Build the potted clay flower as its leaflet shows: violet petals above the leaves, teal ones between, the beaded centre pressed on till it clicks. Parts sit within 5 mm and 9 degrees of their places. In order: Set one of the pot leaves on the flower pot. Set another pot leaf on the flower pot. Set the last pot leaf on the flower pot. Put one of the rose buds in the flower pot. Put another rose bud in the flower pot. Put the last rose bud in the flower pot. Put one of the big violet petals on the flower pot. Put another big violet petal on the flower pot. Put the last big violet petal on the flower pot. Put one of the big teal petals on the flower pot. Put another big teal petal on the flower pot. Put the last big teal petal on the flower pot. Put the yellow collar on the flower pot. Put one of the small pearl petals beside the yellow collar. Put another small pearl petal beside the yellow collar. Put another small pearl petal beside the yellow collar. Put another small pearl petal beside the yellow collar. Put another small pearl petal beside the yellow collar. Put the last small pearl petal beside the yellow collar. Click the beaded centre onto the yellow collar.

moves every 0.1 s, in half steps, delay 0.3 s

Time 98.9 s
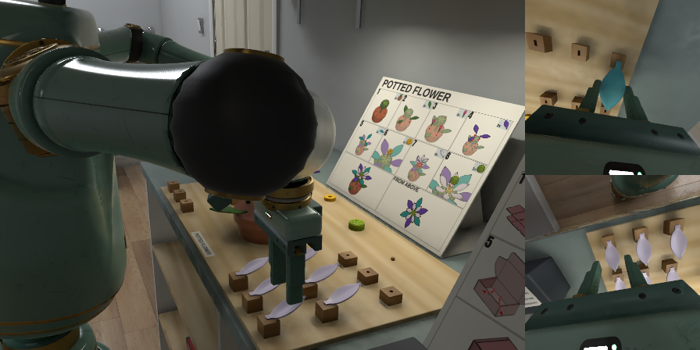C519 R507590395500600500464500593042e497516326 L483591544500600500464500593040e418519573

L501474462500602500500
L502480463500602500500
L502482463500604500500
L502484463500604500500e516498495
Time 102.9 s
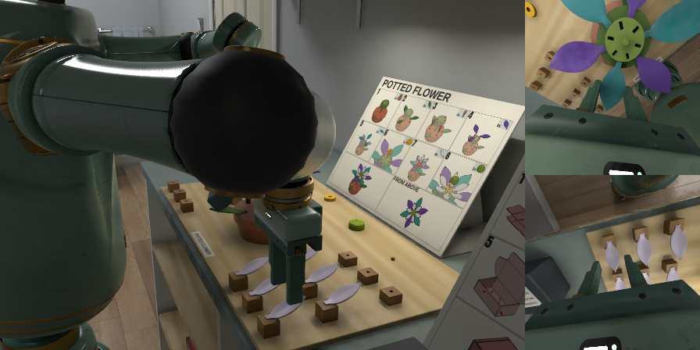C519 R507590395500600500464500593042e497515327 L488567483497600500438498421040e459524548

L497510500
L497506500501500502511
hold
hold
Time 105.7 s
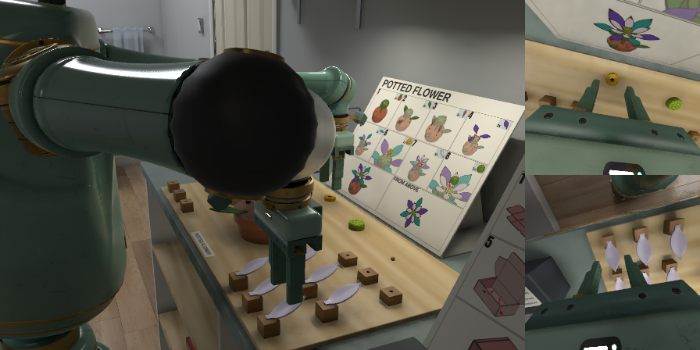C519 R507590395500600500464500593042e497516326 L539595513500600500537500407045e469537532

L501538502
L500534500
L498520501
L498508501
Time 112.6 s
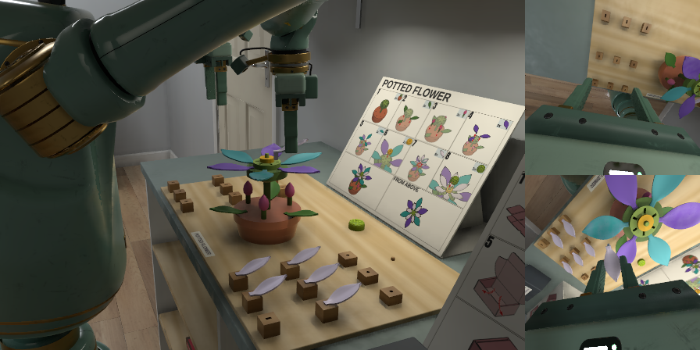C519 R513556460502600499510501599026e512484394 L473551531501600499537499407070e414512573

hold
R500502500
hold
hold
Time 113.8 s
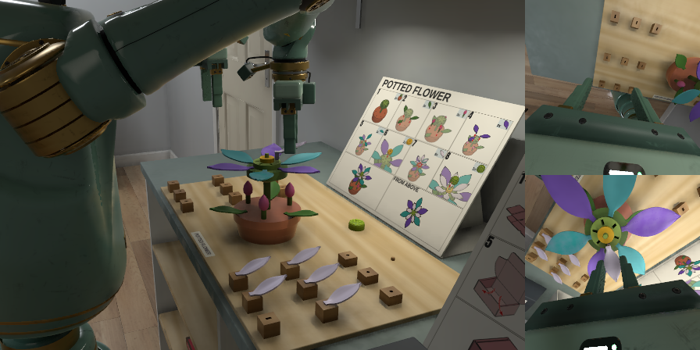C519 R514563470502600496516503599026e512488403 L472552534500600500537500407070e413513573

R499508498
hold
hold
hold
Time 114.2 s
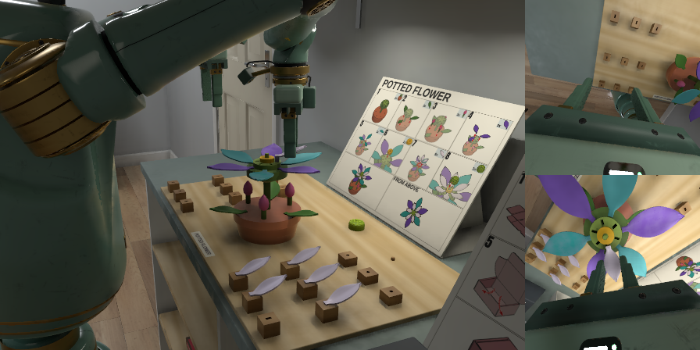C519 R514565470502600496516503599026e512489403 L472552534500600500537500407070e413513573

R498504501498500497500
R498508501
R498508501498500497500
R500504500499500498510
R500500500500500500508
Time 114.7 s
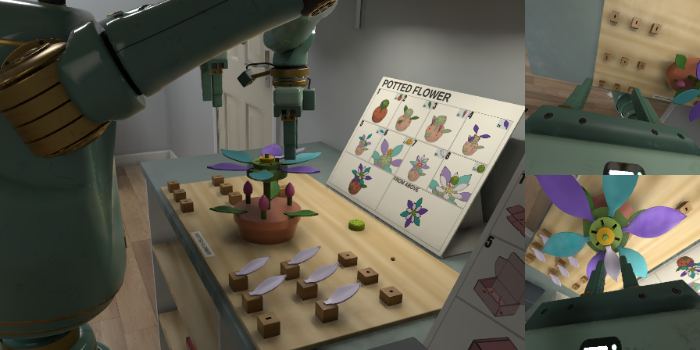C519 R514566470503600495516504599026e512489404 L472552534500600500537500407070e413513573

hold
hold
R499496498
R499480498
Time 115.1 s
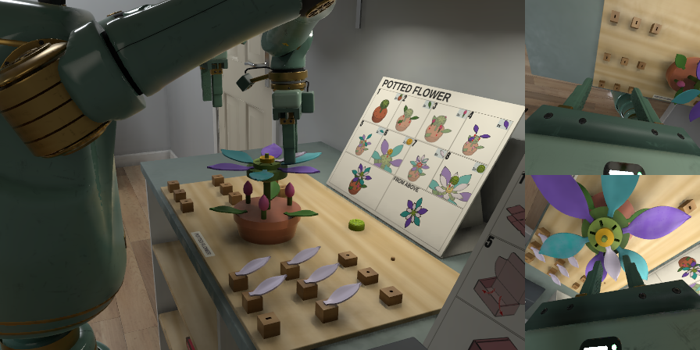C519 R514567470504600495516505599034e512490405 L472552534500600500537500407070e413513573

R500464493502500499508
R506460468502496499500
R512470436500492500500
R521492404501486502500
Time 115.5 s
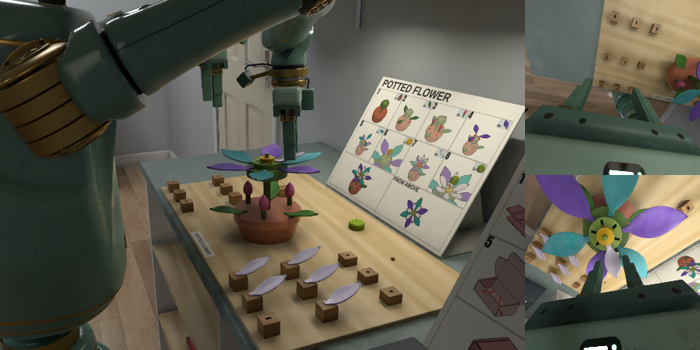C519 R514563470504600495516504599043e511487403 L472552534500600500537500407070e413513573

R526514385501478502500
R526526375500474503500
R525528376500472503500
R525530376500470503500
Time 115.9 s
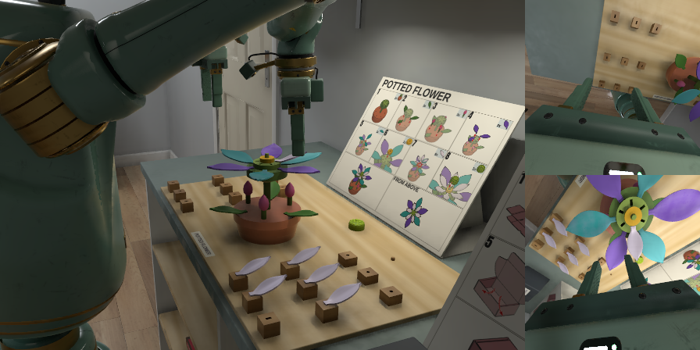C519 R518561452504600497506503600042e514487384 L472552534500600500537500407070e413513573

R526532375500468503500
R526538375500470503500
R523546380500472503500
R520568400500474503500
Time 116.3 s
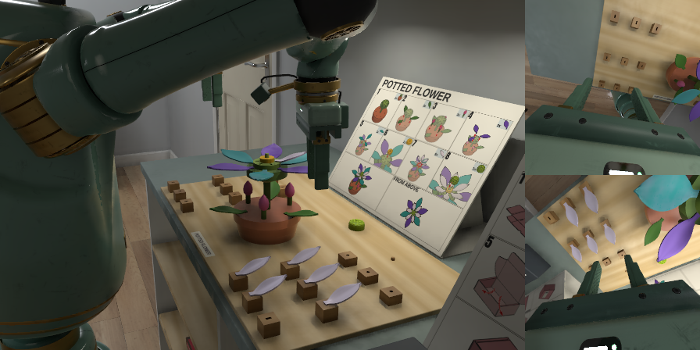C519 R523567427503600499485501599042e513496357 L472552534500600500537500407070e413513573

R515588424500478503500 L498500501
R510588453498486501500
R503570478497494500500
R500540493
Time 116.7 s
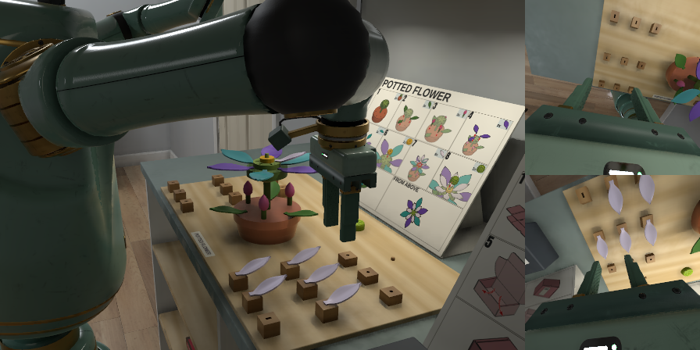C519 R527578408501600501468499595042e508506341 L472552534500600500537500407070e413513573

R499516498
hold
hold
R500512500
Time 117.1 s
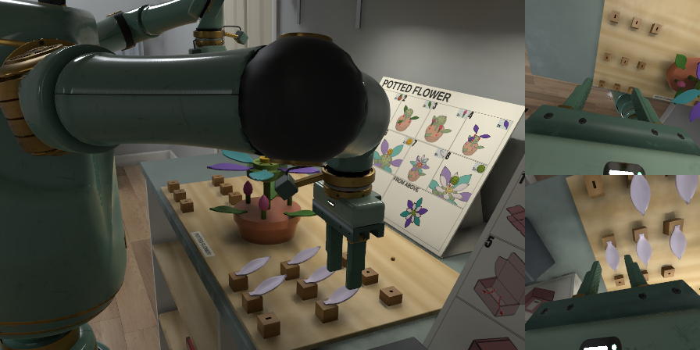C519 R528590403500600500464500593042e507514338 L472552534500600500537500407070e413513573

R502528499
R502536499
R500532500
R498520501
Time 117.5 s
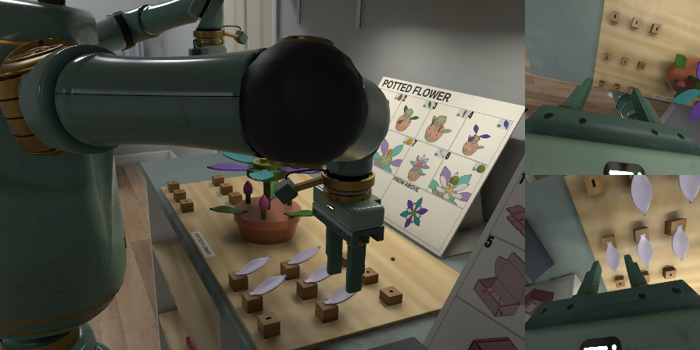C519 R528592403500600500464500593042e507515338 L472552534500600500537500407070e413513573

hold
hold
R499498498500500500475
hold
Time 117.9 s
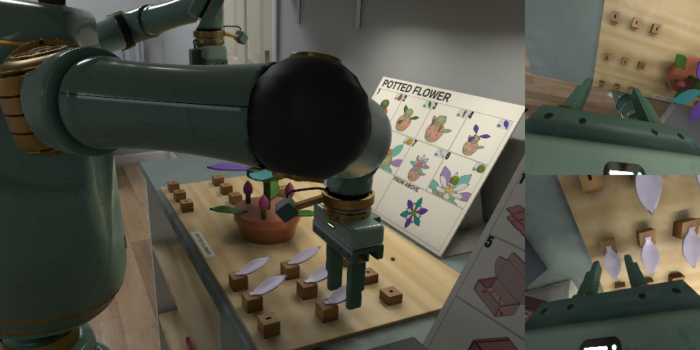C519 R528598403500600500464500593042e508518339 L472552534500600500537500407070e413513573

hold
hold
hold
hold
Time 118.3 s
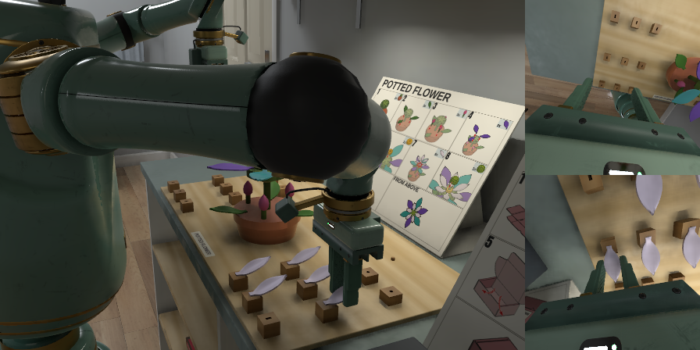C519 R528598403500600500464500593026e508518339 L472552534500600500537500407070e413513573

R498482501
R498464501
R498454501
R498450504
R496432521500496500500
R490418540500490500500
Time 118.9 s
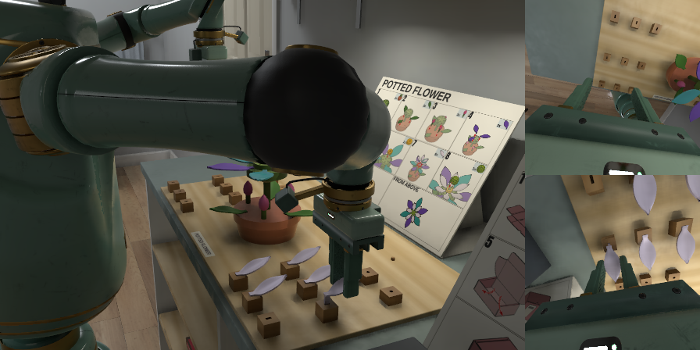C519 R528593403500600500464500593026e507516338 L472552534500600500537500407070e413513573

R483422570500484500500
R477434592500480500500
R475448606500476500500
R474456612502474499500
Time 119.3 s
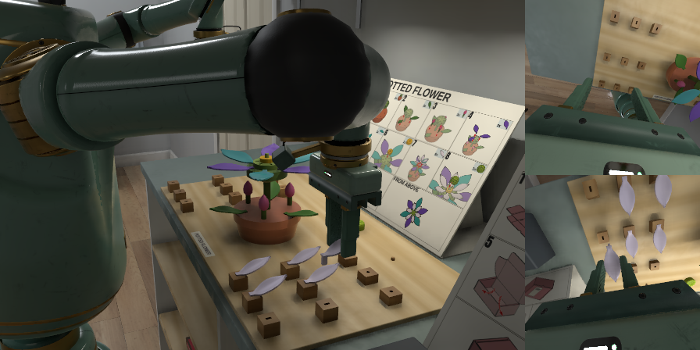C519 R526577412501600500458500591026e509508343 L472552534500600500537500407070e413513573

R472460613502474499500
R472462613503474498500
R472462613503472498500
R472462613503472498500
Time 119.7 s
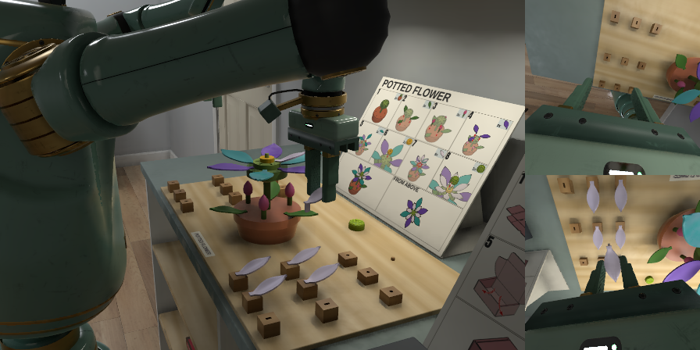C519 R521567434501600499443501582026e516499364 L472552534500600500537500407070e413513573

R472462613502474499500
R471462614502476499500
R472474613503480498500
R474490609503484498500
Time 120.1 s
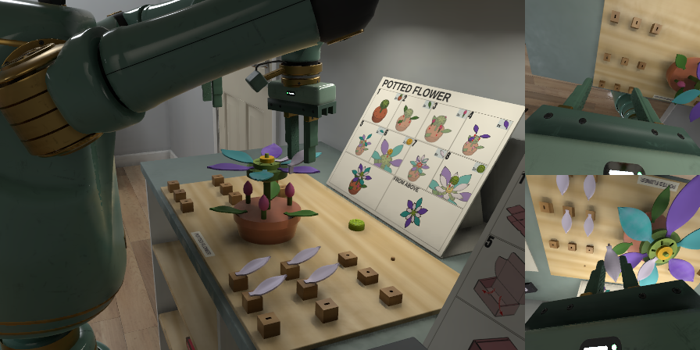C519 R515559458503600500428502569026e517494386 L472552534500600500537500407070e413513573

R482518579503490500500
R491538544503494500500
R499532516
hold
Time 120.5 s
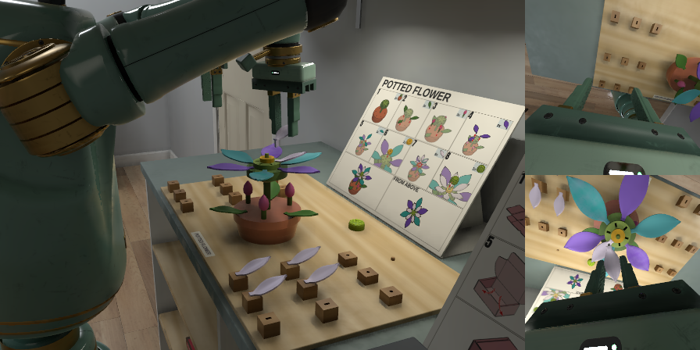C519 R510557479503600501420502560026e514495407 L472552534500600500537500407070e413513573

hold
hold
hold
hold
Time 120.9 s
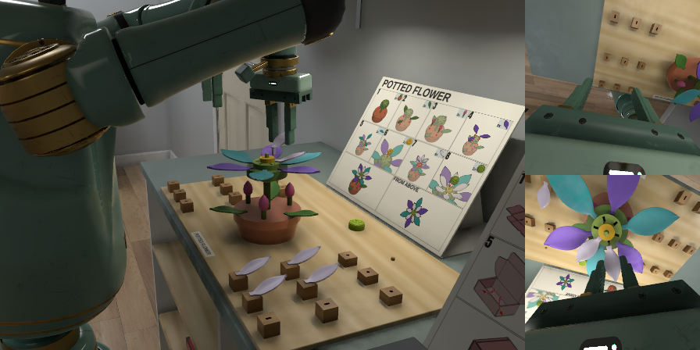C519 R510561481503600502419501559026e514497409 L472552534500600500537500407070e413513573

R500500497
hold
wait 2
R498502497501502502500
R496506495
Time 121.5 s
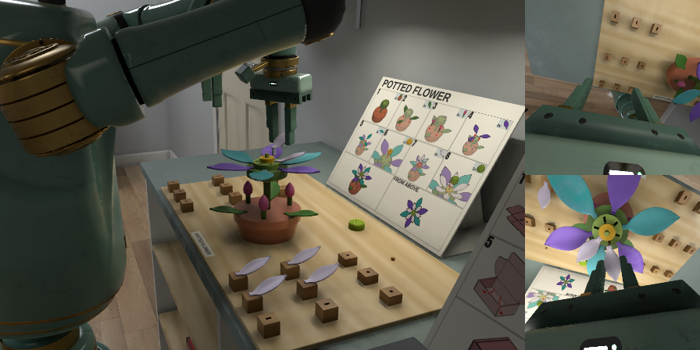C519 R510561481503600502419501559026e514498408 L472552534500600500537500407070e413513573

R498506497501502502500
R499506498
R500506500
R500508500
R499508498
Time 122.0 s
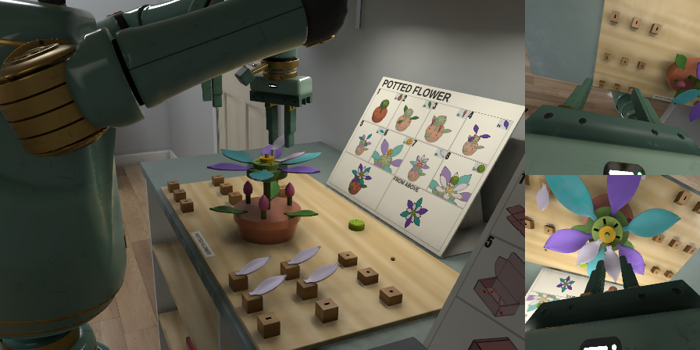C519 R510563481502600503420500560026e515498408 L472552534500600500537500407070e413513573

R499510498
hold
R500502500
hold
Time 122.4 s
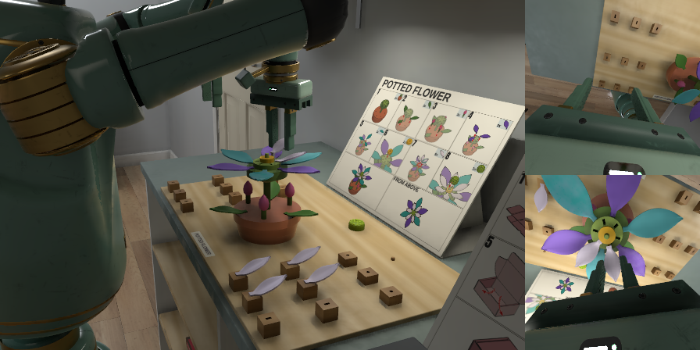C519 R510564481502600503420500560026e515500408 L472552534500600500537500407070e413513573

hold
R499504498
R499510498
R500510500501500502500
R500504500501500502510
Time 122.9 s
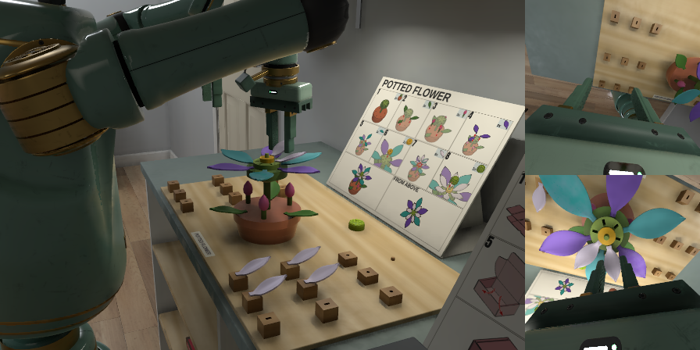C519 R510565481502600503420500560026e515500408 L472552534500600500537500407070e413513573

R500500500500500500508
R499496498
R499480498
R498462494500500500508
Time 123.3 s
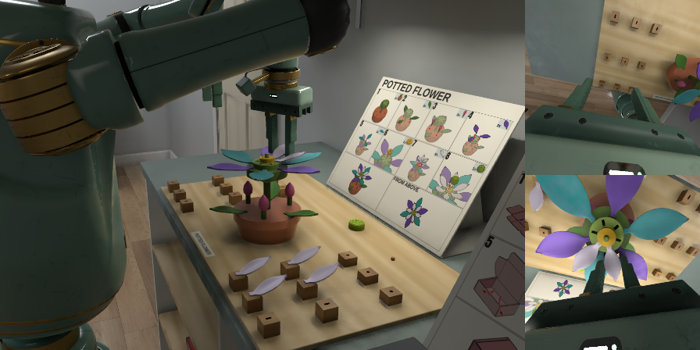C519 R510567481501600503420499560036e515501408 L472552534500600500537500407070e413513573

R496456471500502500500
R491460442500506500500
R489476408498512501500
R488494384498518501500
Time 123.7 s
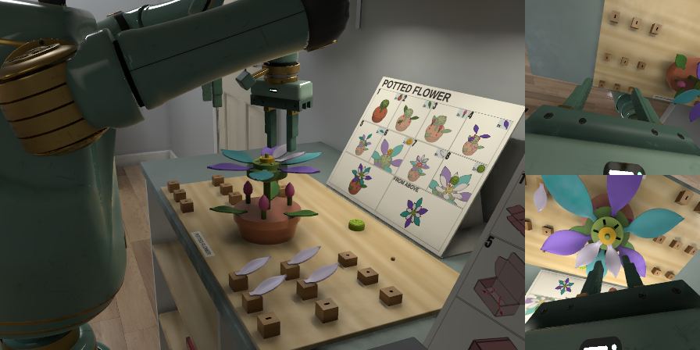C519 R510563480501600503420499560039e515499407 L472552534500600500537500407070e413513573

R486506375498522501500
R485510374498526501500
R484512372497528502500
R484512372497528502500
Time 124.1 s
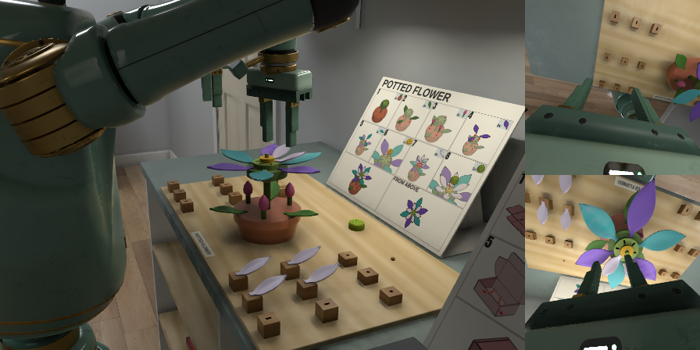C519 R508558460502600503427499568042e516492385 L472552534500600500537500407070e413513573

R485514374497528502500
R485520374497528502500
R486542385496526501500
R488568404496524501500
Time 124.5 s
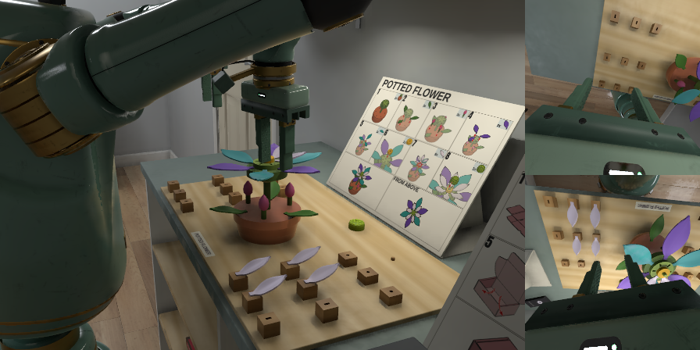C519 R505560437502600503439499579042e514492366 L472552534500600500537500407070e413513573

R491596434497522502500
R496610465497518502500
R499598486497512502500
R499574496
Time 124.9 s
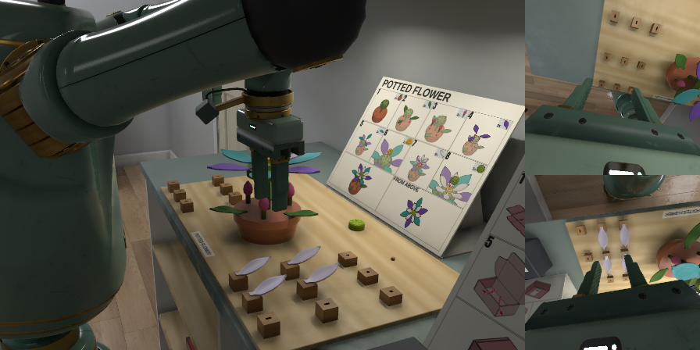C519 R502569414501600501455499589042e507499343 L472552534500600500537500407070e413513573

R499540498
hold
hold
hold
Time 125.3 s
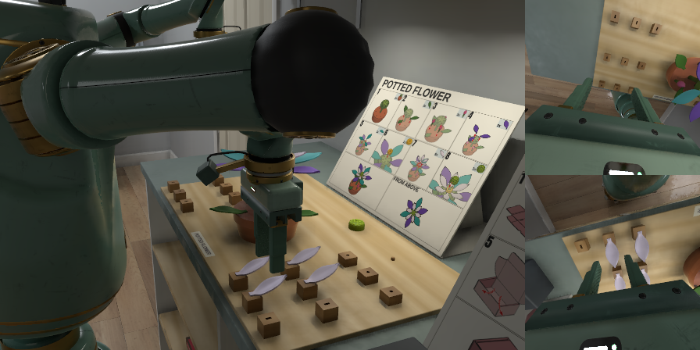C519 R502588410499600500463500593042e509511342 L472552534500600500537500407070e413513573

hold
R499514498
R499528498
R497536500
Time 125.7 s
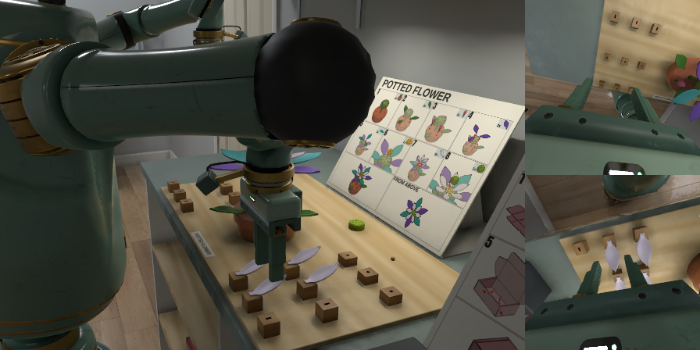C519 R502590409500600500463500593042e509512342 L472552534500600500537500407070e413513573

R497532500
R499520498
R499506498502502499500
hold
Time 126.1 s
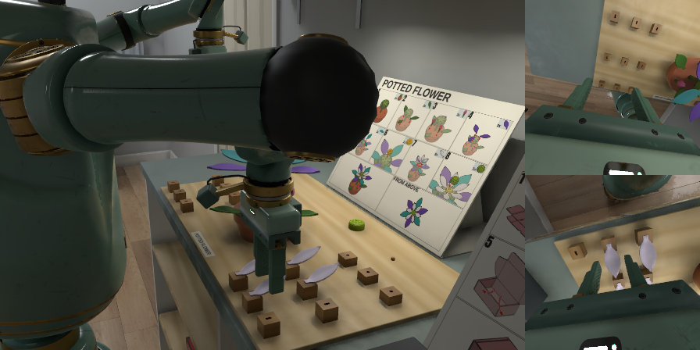C519 R502597409500600500463500593042e510516343 L472552534500600500537500407070e413513573

R500498500500500500475
hold
hold
R500500500
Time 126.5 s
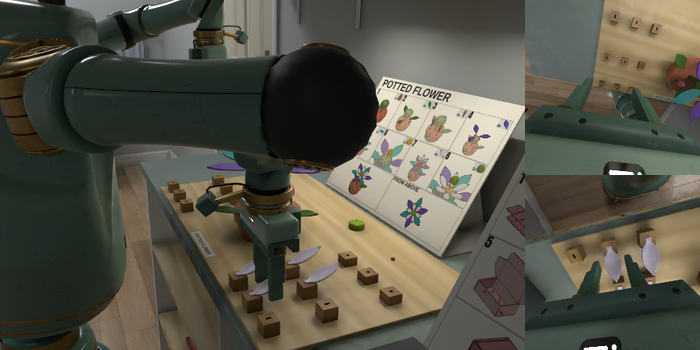C519 R501598409500600500464500593042e510516342 L472552534500600500537500407070e413513573

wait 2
R500480500
R500462500
R497448500
R497442500499496498500
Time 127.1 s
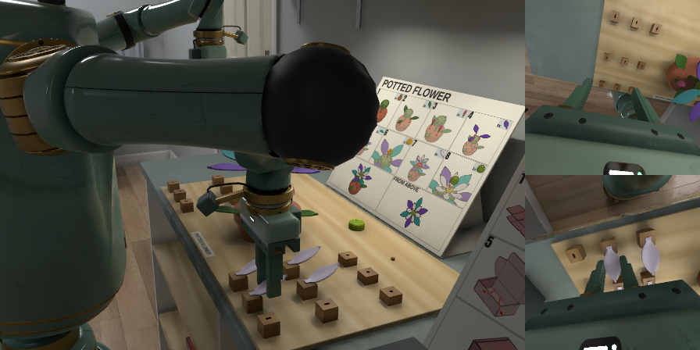C519 R502597409500600500464500593026e510516342 L472552534500600500537500407070e413513573

R500416500500482500500
R500394503500468500500
R498380517500454500500
R496382538499442498500
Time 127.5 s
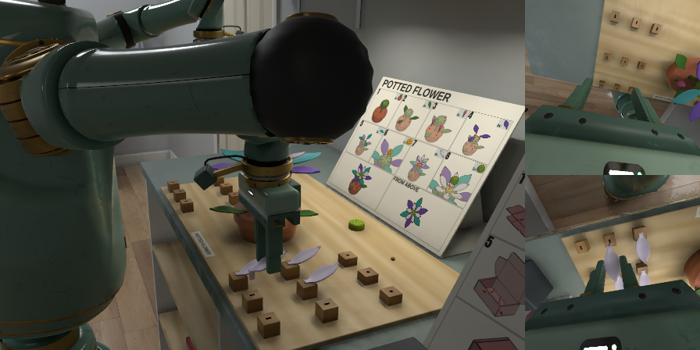C519 R502583409500600500459500591026e507509340 L472552534500600500537500407070e413513573

R496408571499434498500
R494436602500430500500
R492462623500426500500
R492480633501424502500
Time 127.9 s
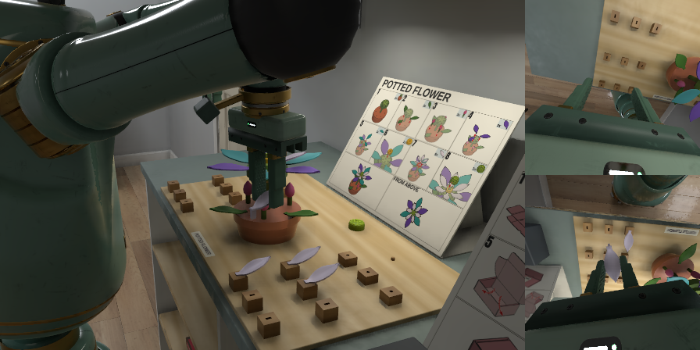C519 R501562415502600501432500573026e506499341 L472552534500600500537500407070e413513573

R492488633503424500500
R491490632504428499500
R492490633504430499500
R492492633503434500500
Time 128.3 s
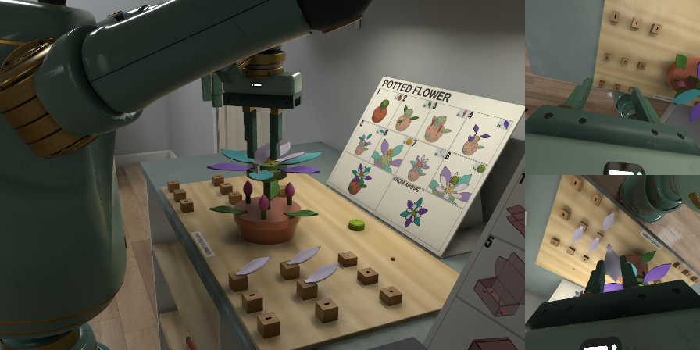C519 R500555443500600501403500522026e515492372 L472552534500600500537500407070e413513573

R491502632503442500500
R492516623504452499500
R494538589504468499500
R497550550504484499500
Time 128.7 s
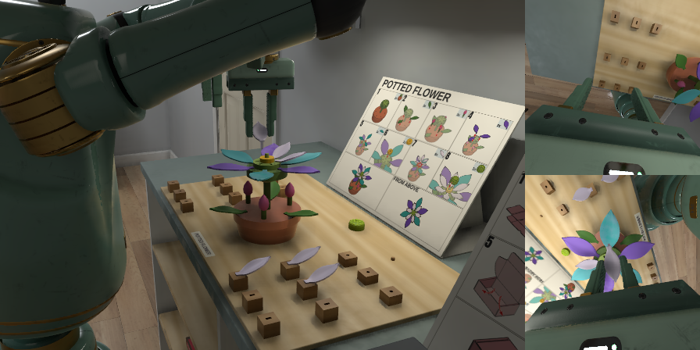C519 R499553470499600501403499476026e516496399 L472552534500600500537500407070e413513573

R500538520
R499516506502498499500
hold
hold
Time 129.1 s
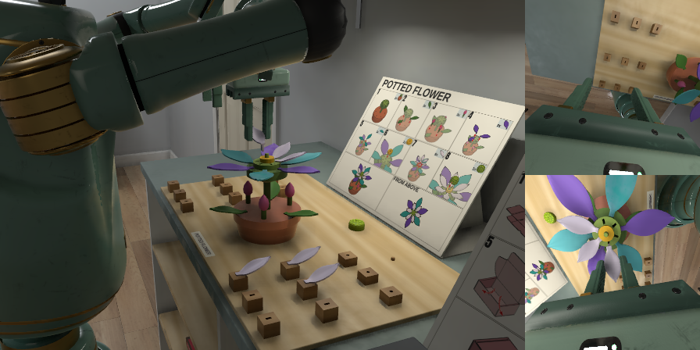C519 R498561483498600503408500462026e515504411 L472552534500600500537500407070e413513573

hold
hold
R500502497
R501504494500502500500
R502506496
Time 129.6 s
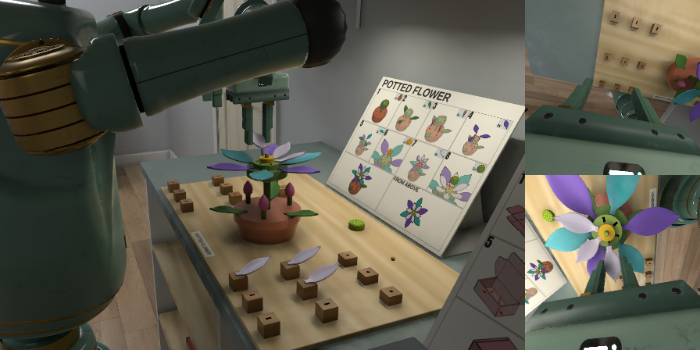C519 R498562483499600503408500461026e515505411 L472552534500600500537500407070e413513573

R500506497
R500506500
R498506501
R498508501
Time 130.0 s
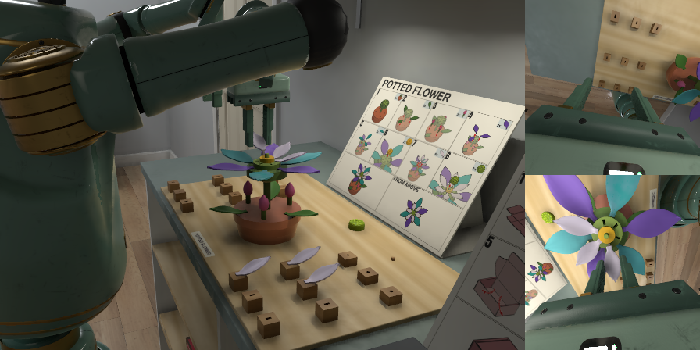C519 R499563482499600503408500462026e516506410 L472552534500600500537500407070e413513573

R499510498
R499508498502500499500
hold
hold
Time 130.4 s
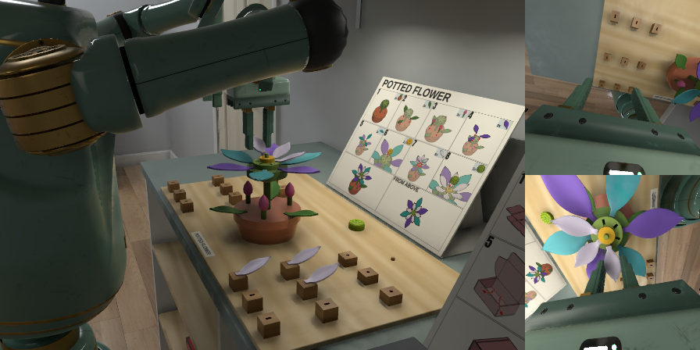C519 R498565482499600503408500462026e516507411 L472552534500600500537500407070e413513573

hold
hold
R500506500501500502500
R500510500
R500508500501500502500
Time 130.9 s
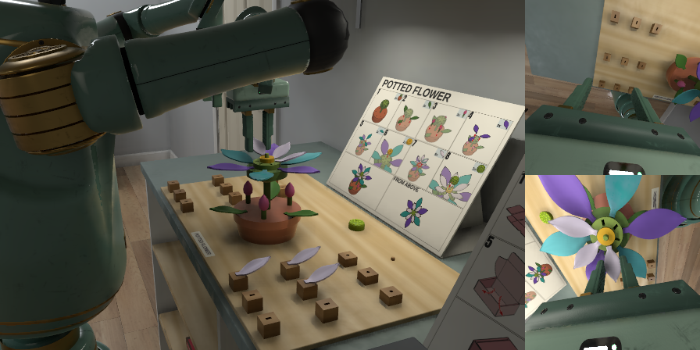C519 R498565482499600503408501462026e516507410 L472552534500600500537500407070e413513573

R499504498501500502510
R499502498500500500508
R499498498
R500480500
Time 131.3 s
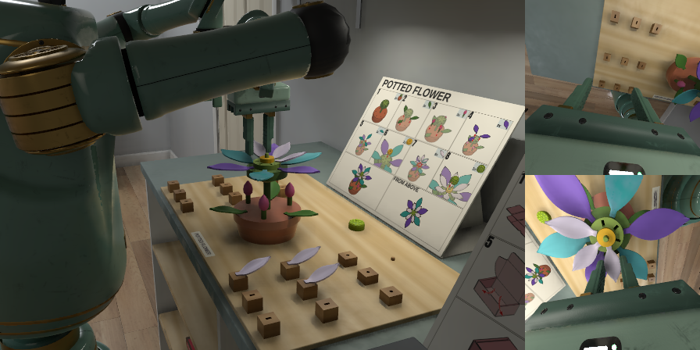C519 R499567482498600504408500462037e516509410 L472552534500600500537500407070e413513573

R499462496500502500508
R498456471500510500500
R496462441500522500500
R495478406500544500500
